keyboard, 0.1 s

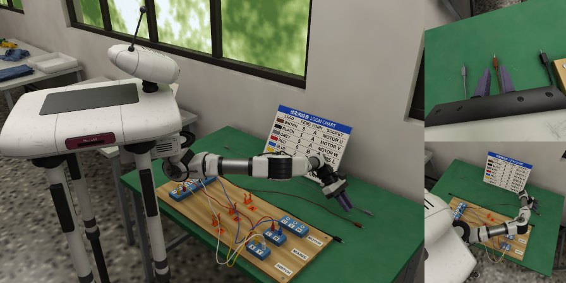R 521 1006 1225, 50 71 -51, -72 0 -70, 21. Base. Camera 1080, -2 48 88, 100 5 0

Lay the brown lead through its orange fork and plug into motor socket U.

> d3 f3 s3
